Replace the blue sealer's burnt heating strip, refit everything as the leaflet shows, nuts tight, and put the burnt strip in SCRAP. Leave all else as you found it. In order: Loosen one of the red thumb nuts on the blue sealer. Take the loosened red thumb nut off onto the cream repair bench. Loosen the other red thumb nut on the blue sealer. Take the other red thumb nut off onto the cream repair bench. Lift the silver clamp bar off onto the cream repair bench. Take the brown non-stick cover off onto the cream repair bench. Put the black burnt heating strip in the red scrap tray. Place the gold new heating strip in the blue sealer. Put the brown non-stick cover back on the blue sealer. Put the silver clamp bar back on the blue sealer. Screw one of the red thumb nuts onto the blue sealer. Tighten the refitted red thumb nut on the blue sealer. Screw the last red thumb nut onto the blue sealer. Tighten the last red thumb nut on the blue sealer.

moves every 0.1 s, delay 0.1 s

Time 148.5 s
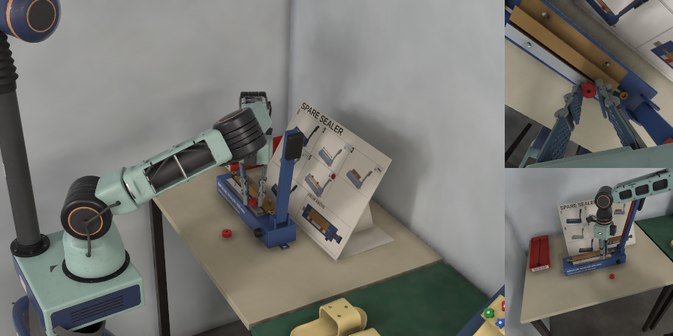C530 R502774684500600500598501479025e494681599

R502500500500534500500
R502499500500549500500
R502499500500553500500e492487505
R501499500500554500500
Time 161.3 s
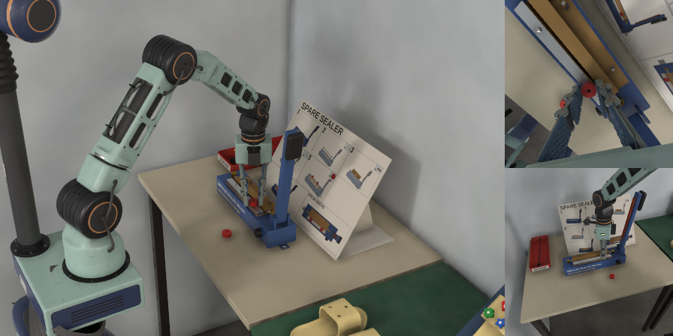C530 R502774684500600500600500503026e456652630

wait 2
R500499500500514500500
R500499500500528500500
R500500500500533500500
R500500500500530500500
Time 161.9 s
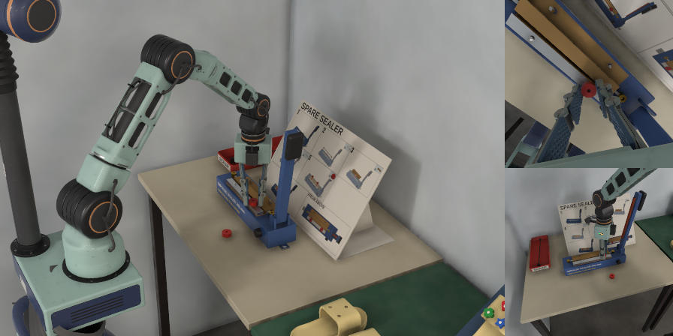C530 R502774684500600500598500482026e455652631

R500500499500518500500
R500500500500506500500
hold
hold
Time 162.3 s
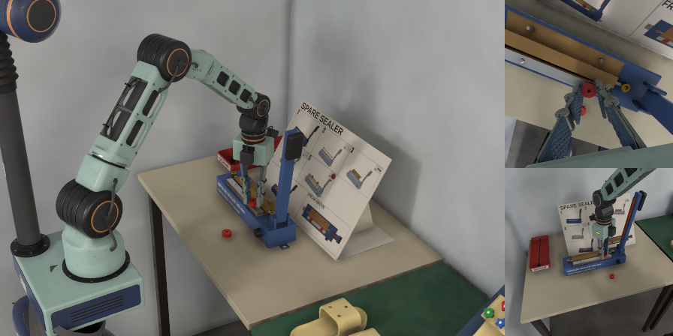C530 R502774684500600500590500456024e453652633

R500500500500501500513
hold
hold
hold
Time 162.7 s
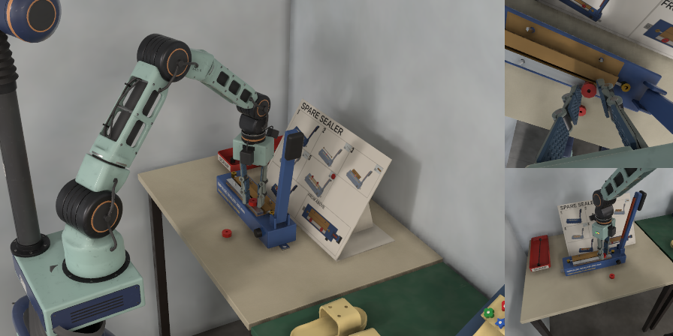C530 R502774684500600500589500455036e453652633

hold
hold
R500500500500491500500e504500495
R500500500500474500500
R500499499500463500500
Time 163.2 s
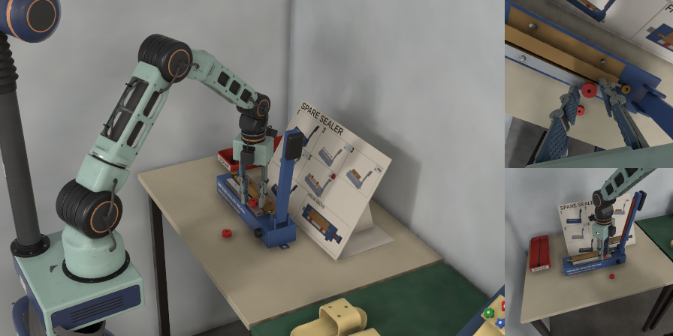C530 R502774684500600500594500465037e454652632

R500500500500459500500
R500500500500469500500
R500500500500486500500
hold
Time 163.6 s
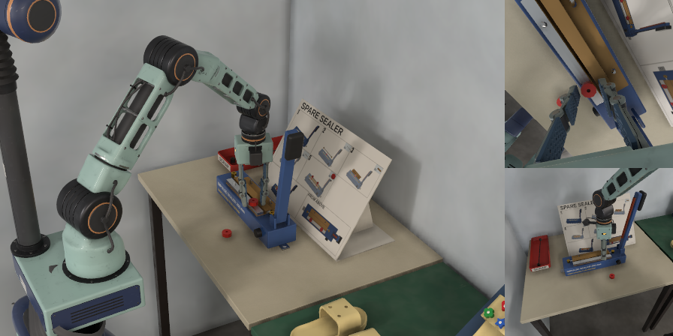C530 R502774684500600500599500515037e457652629

hold
R500500500500500500500
R500500500500500500463
hold
hold
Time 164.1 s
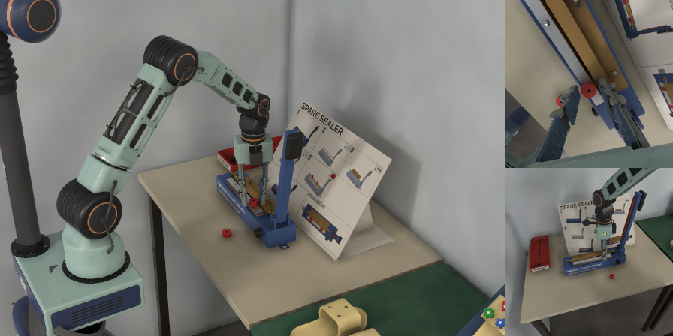C530 R502774684500600500599500516033e457652629

hold
hold
hold
R500500500500506500500
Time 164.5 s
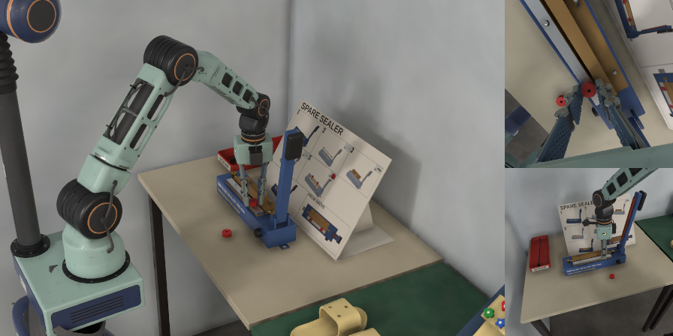C530 R502774684500600500599500516025e457652629

R500500500500517500500
R500500500500526500500
R500500500500529500500
R500500500500529500500
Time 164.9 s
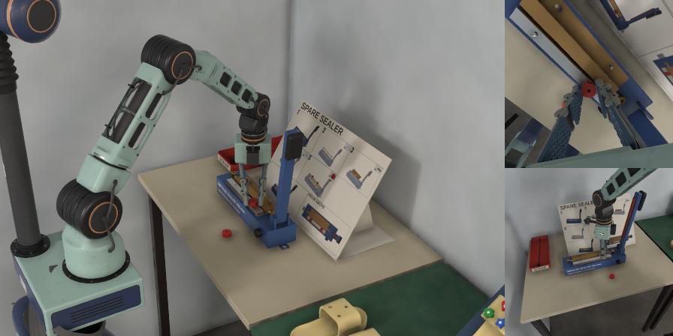C530 R502774684500600500599500490026e455652630

R500500500500529500500e496500504
R500500500500522500500
R500500500500511500500
R500500500
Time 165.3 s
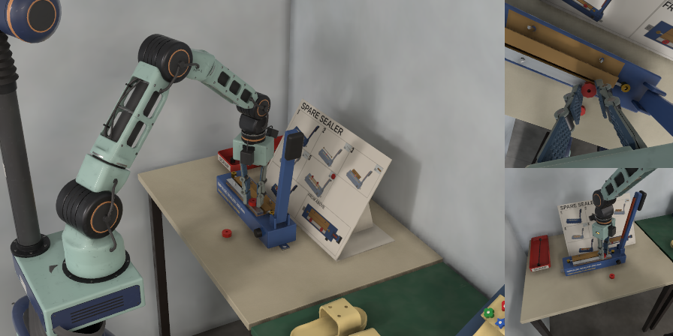C530 R502774684500600500590500457025e453652632

hold
hold
R500500500500507500500
R500500500500514500500e492500508
R500500500500510500500
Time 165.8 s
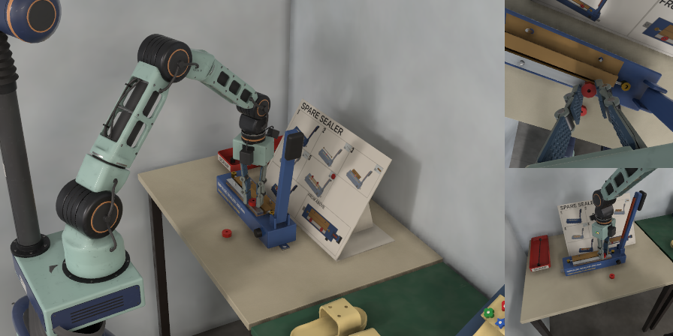C530 R502774684500600500587500451025e453652633

hold
hold
R500500500500501500521
hold
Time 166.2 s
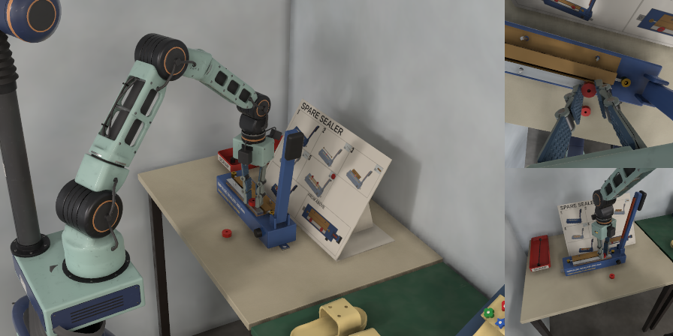C530 R502774684500600500583500444024e451652634

hold
hold
hold
hold
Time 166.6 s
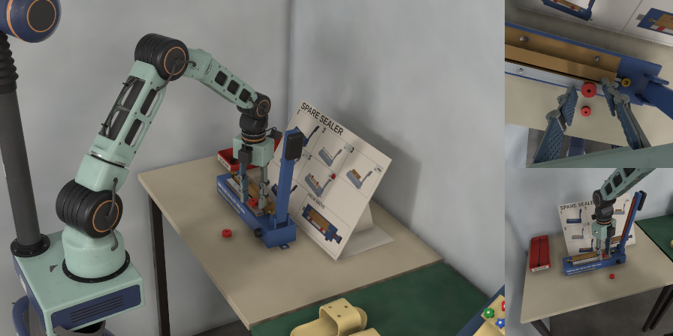C530 R502774684500600500582500443045e451652634

R500496500500499500500
R500488500500497500500e491496501
R499485499500488500500e490494499
R497489498500476500500
R496493496500466500500
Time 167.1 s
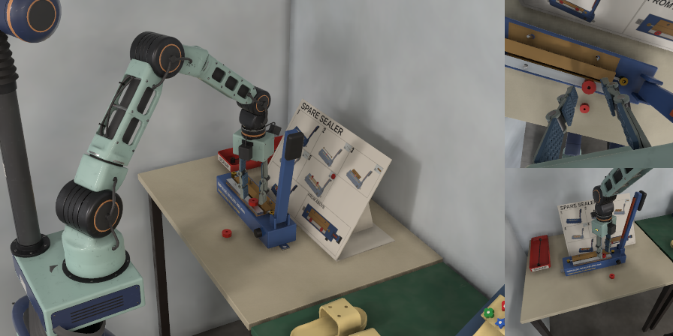C530 R502771684500600500585501447045e449651634

R494495495500460500500
R491496494500457499500
R490497493499456499500
R490498492499455500500
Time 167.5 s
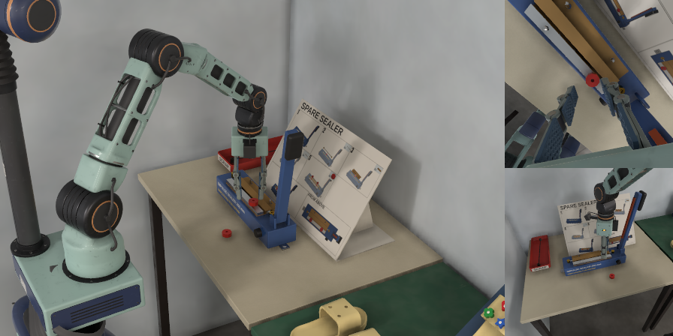C530 R499768682500600501600500506045e449648629

R489499492500455501500
R489499491500455501500
R488499491500456500500
R488500492500456500500
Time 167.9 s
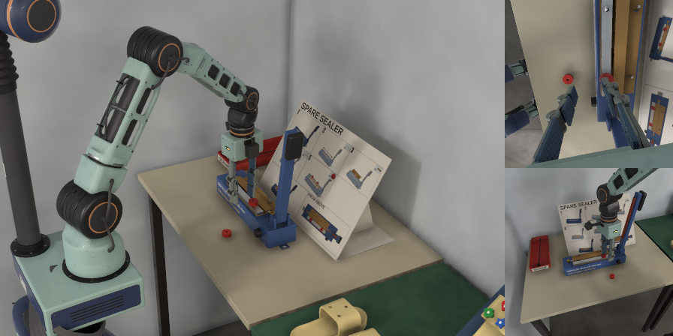C530 R494767678500600500573500568045e449645623

R489501492499456500500e504496486
R490502492499456500500
R490503493500456500500
R490504494500456500500
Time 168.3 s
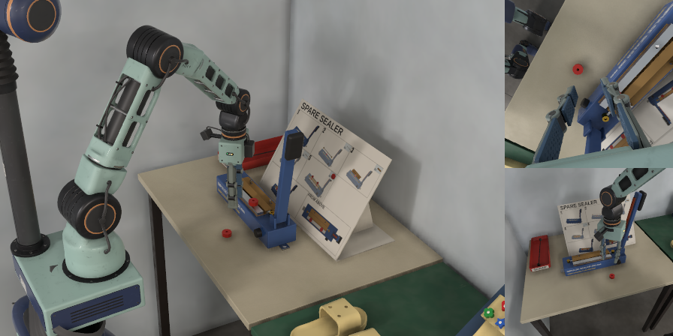C530 R489767675500600500514500599045e450643617

R492504494499455500500
R493505494499455500500
R493507495500456501500
R495508496500459501500
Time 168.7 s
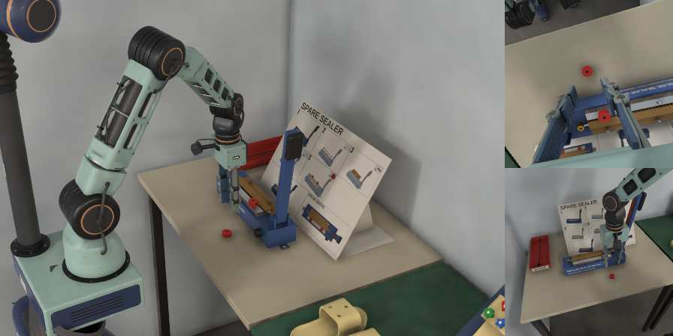C530 R485769672500600500448500586045e452642614

R497509497500463500500
R498508499500471500500
R499506500500480500500
R500504500500488500500
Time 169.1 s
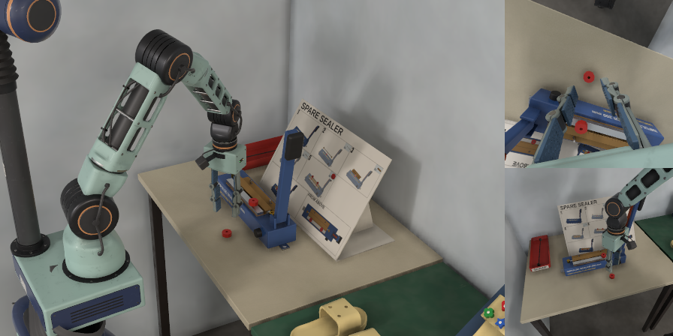C530 R483773671500600500411500545045e456644612

hold
hold
hold
R500510500
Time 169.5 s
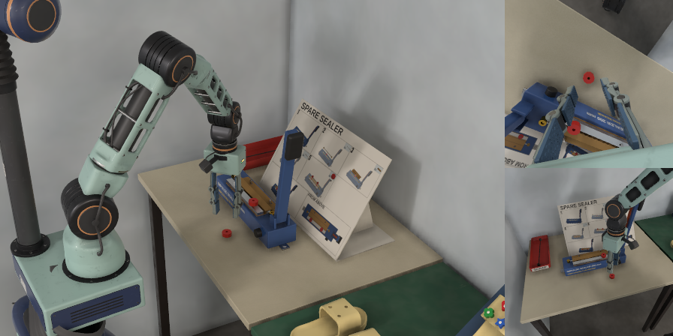C530 R483774671500600500406499535045e457644611

R500522500
R500529501e515514511
R500530500e515515512
R500524500e511511511
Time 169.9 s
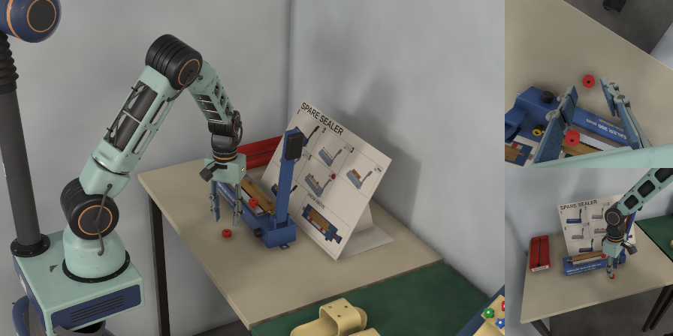C530 R484782671500600500406499535045e461648615

R500516500e506508508
R500511500e504506505
R500508500
R500504500
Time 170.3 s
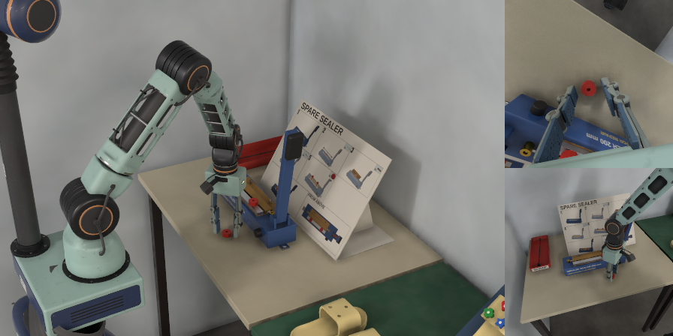C530 R483790671499600500407499535045e465652618

hold
hold
R500500500
R500500500500500500460
R500500500500500500460
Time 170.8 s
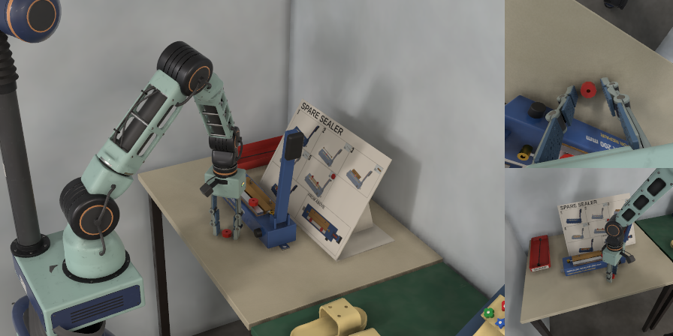C530 R483791671500600500407500535045e465653619

R500500500500500500460
R500500500500500500462
hold
hold
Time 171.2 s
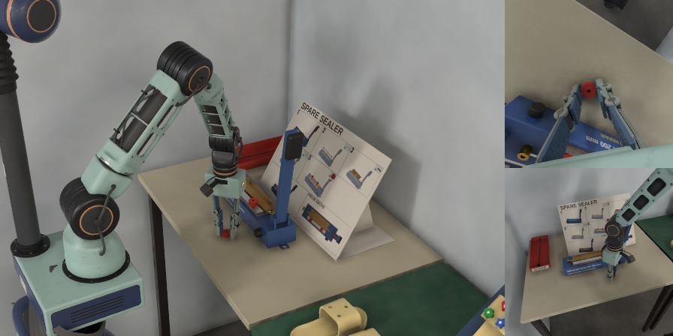C530 R483791671500600500407500535026e465653619

R500499500500499500500
R500492500500495500500
R500484500500490500500
R500478500500479500500
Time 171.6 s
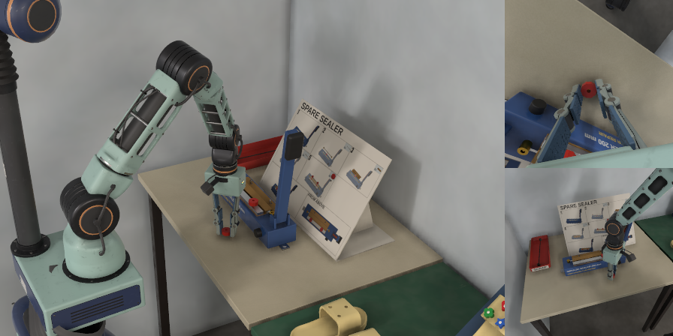C530 R483789671500600500405500530025e465652618

R501475500499468499500
R501473500499462500500
R500472501499458500500
R501474503500457500500
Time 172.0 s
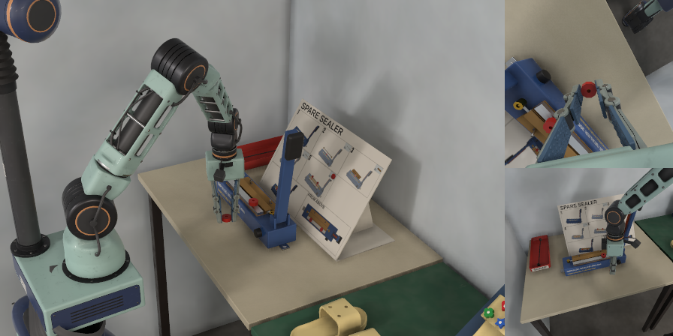C530 R484777671500600500402500481025e463648611

R501476507500456500500
R501481511499457500500e512506490
R502485515499457500500e516510495
R503489520500456500500
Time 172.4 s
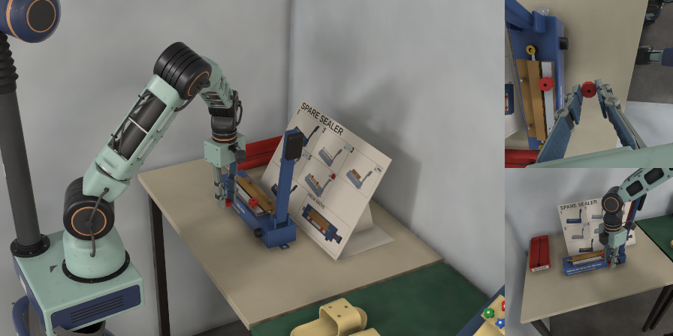C530 R484768674500600500429500430025e465648604

R503493524500456500500
R503497527500457500500
R503499530500457500500
R503500531500457500500
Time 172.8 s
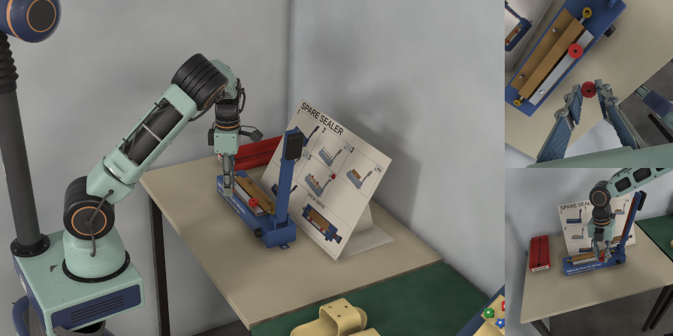C530 R485765685500600500497500400025e473655606

R504501531500456499500
R504501530500456499500e515526518
R503501530501457500500e514527519
R503502529501457500500e511526519
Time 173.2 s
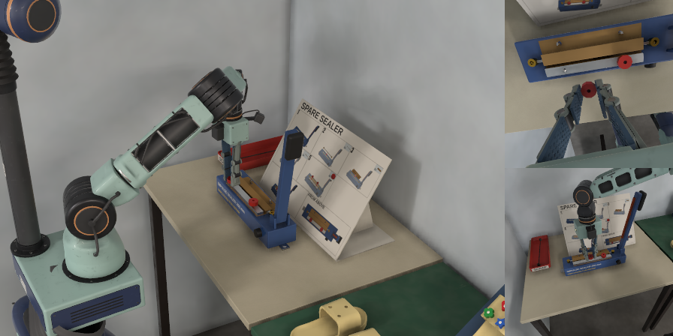C530 R487765699500600499559500420025e481667615

R503505526500457499500
R502507520500462499500
R502509514501467500500
R501509508501475500500
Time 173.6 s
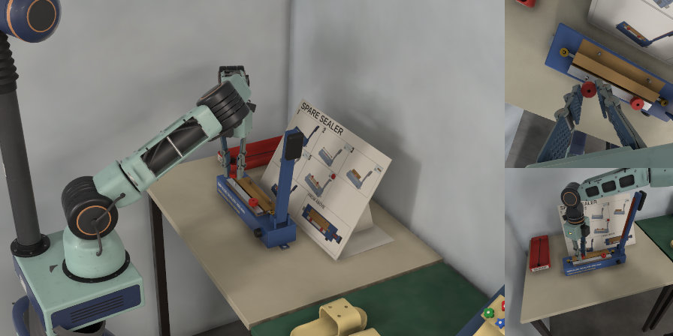C530 R488767709500600499595500469025e484677624

R501507504500484499500
R500504501500492499500
hold
hold
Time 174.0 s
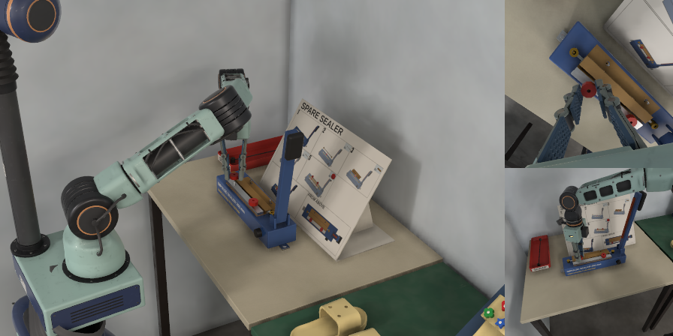C530 R488770711501600500599499489025e485681625

hold
R501502501
R501505501
R501506500
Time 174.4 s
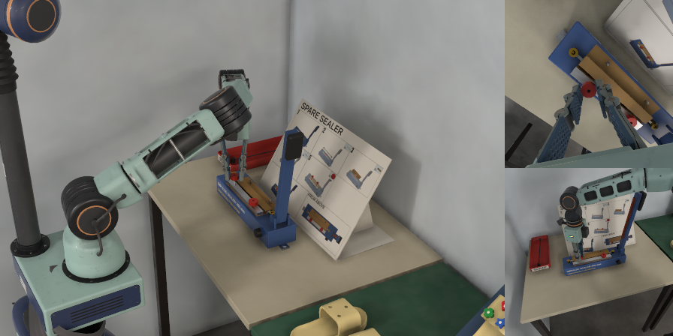C530 R489771711501600500599499489025e486681625

R500505499
R499505498
R499505498
R500505499
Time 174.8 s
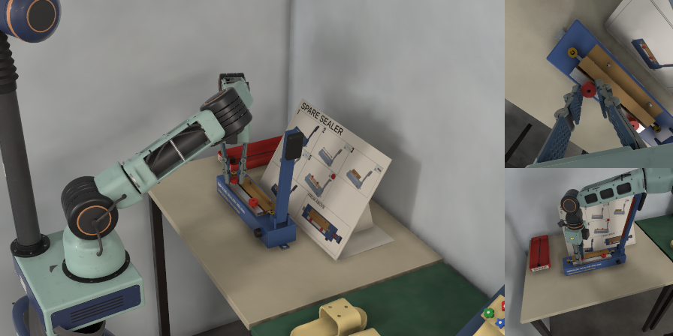C530 R489773711501600500599499489025e486682625

R501505500
hold
hold
R501503499500523500500e499498500
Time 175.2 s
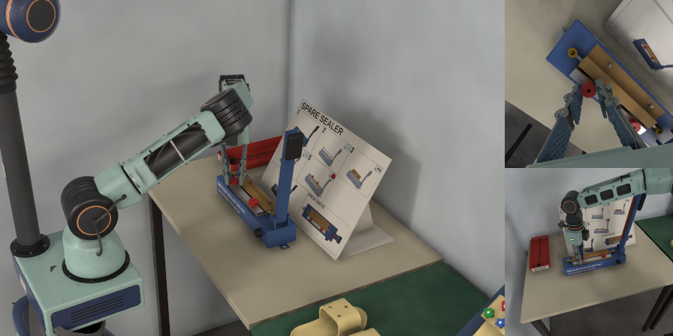C530 R489774711500600500599500489025e486682626

R501503499500546500500
R501503499500553500500
R501502499500554500500
R501502499500554500500e492491503
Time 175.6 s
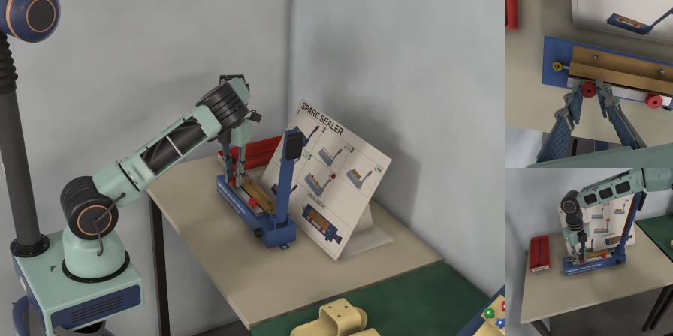C530 R489774711500600500579500439025e484679627

R501502499501554500500
R501502499501554500500
R501502499500554501500
R501502499500554501500
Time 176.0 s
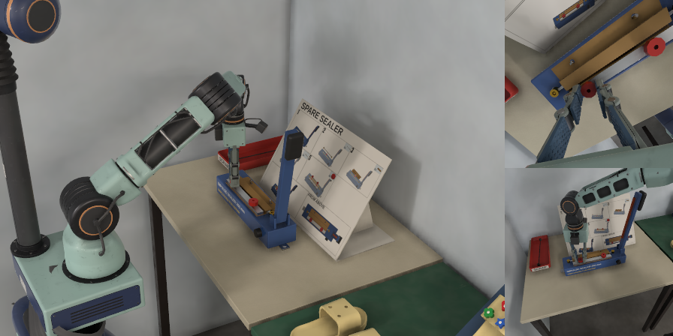C530 R489774711500600500500500400025e480674628

R501502499500554500500
R501502498500554500500e489490505
R501502498500555500500
R500502498500555500500
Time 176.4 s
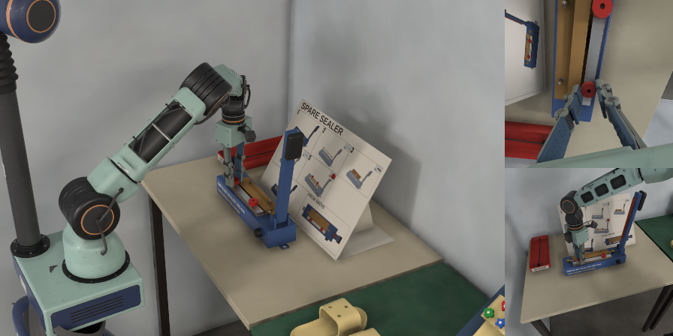C530 R489774711500600500435500424025e475670631

R500502498500554500500
R500502498499553500500e489493507
R500502498499554500500
R500502498500554500500
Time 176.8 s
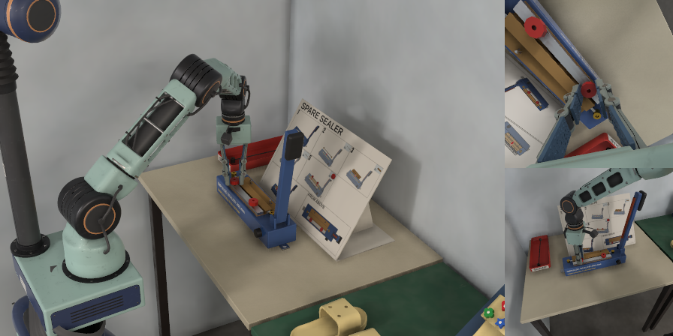C530 R489774711500600500400500506025e470666634

R500502498500554500500
R499502498500554501500
R499502498500554501500
R499502498500554501500
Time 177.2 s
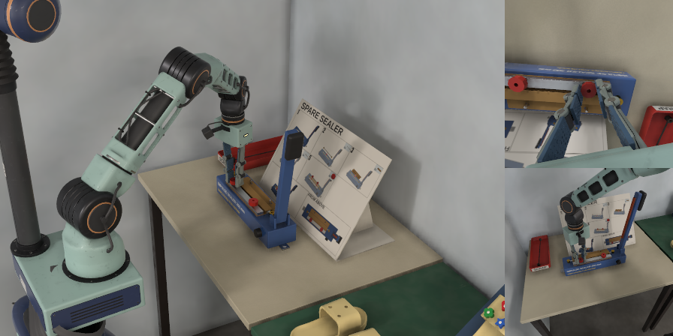C530 R489774711500600501429500570025e463663637

R499502498500554501500e489498507
R499502498500554501500
R499502498500554501500
R499502499500554501500
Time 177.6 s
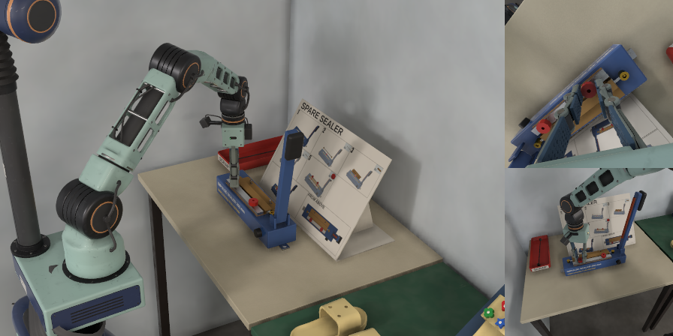C530 R489774711500600501513499599025e458661640

R499502499500554500500
R499502499500554500500
R499502499500554500500
R499502499500554500500e489500508
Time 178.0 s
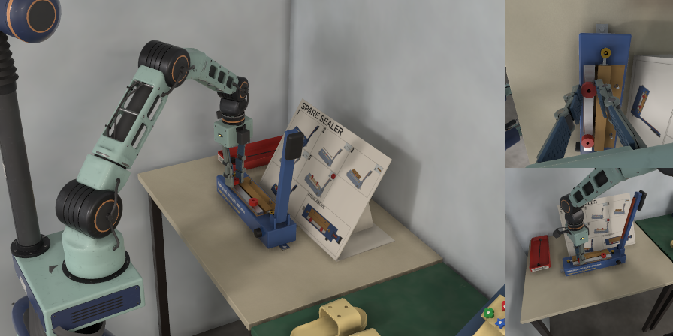C530 R489774711500600501581500558025e452660644

R499502499500553500500
R499502499500554501500
R499501499500550501500
R499497499499531500500
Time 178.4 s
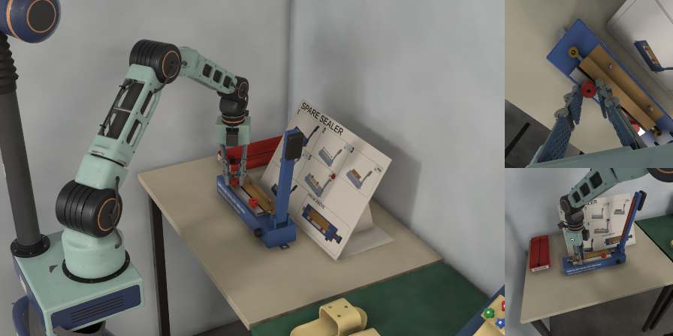C530 R489774711500600501598500482025e446660647

R499493499499511500500
R499492499500502500500
hold
hold
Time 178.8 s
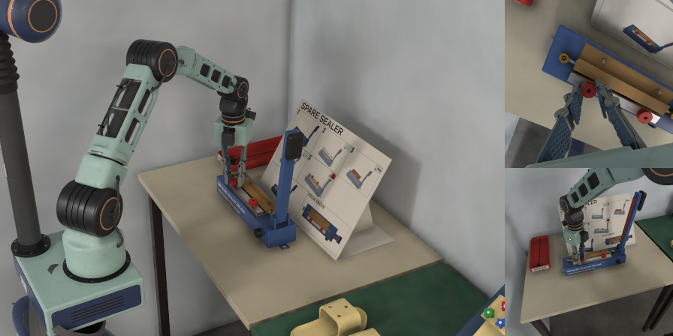C530 R489774711500600500593500464025e444660649

R499492499500500500511
hold
hold
hold
R500503501
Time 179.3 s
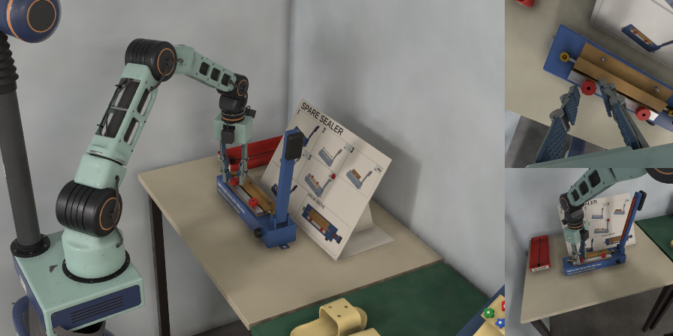C530 R489772710500600500593500464036e444659648

R500507500
R500507500500488500500
R500504500500466500500
R500501500500451500500
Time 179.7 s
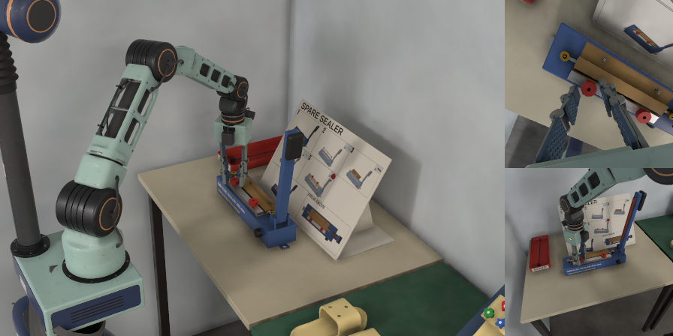C530 R489774710500600500596500471036e444660648

R500500500500447500500
R500500500500447500500e516500491
R501500500500447500500
R501500500500446500500
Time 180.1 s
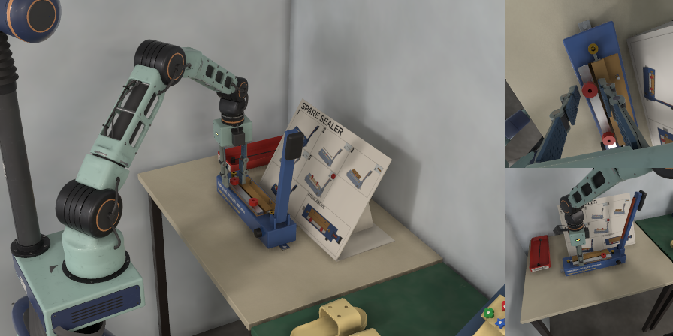C530 R489774711500600500593500537036e450660645

R500500500499447500500
R500499500499447500500
R500499500500447500500
R500500500500448500500e515503490
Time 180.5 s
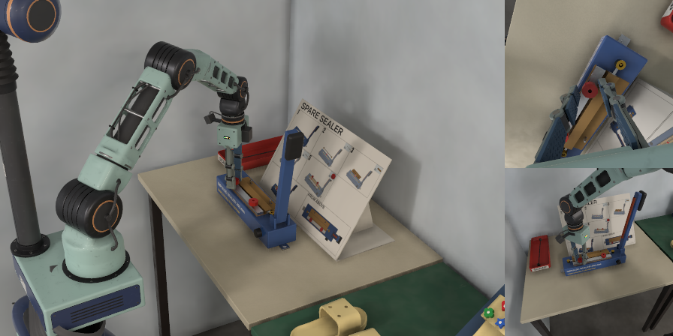C530 R489774711500600499526500596036e456661642

R500501500500447500500
R500500500500447500500
R500500500499447500500
R500500500499447500500
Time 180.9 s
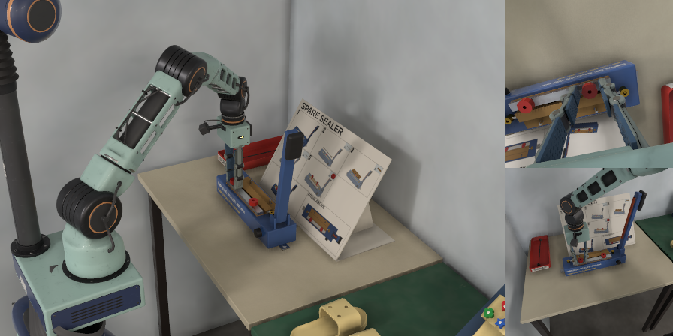C530 R489774711500600500448500585036e462662638

R500500500500447500500
R500500500500447500500
R500500500499447500500e516509492
R501500500499447500500
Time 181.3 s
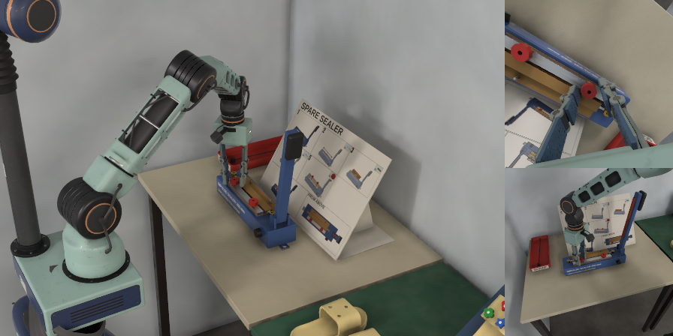C530 R489774710500600500402500521036e467664635

R501500500500447500500
R500500500500447500500
R500501500499447500500
R500501500500448500500
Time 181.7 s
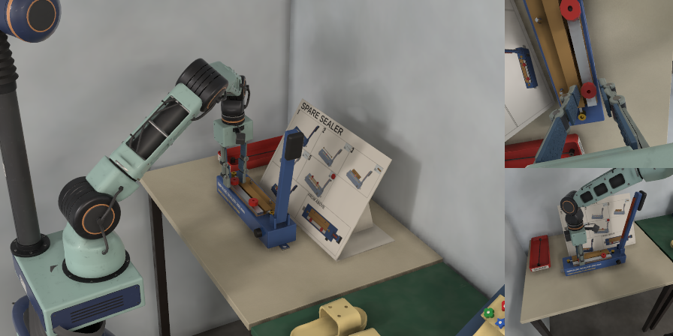C530 R489774710500600500418500442036e473668632

R500500500500447500500e513511493
R500499500500447500500
R500500500500447500500
R500501500500447499500
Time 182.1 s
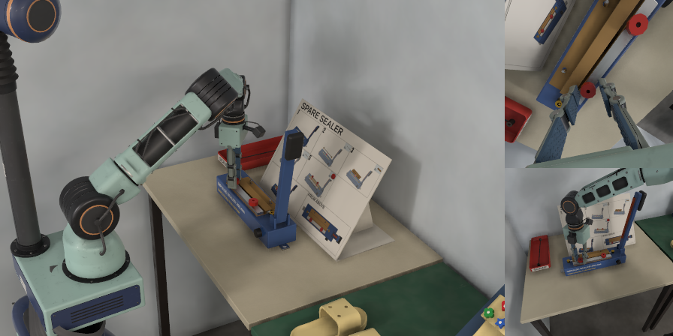C530 R489774711500600500475500403036e479673629

R500500500499446499500e511513495
R500500500499446500500
R501501500500447500500
R500500500500447500500
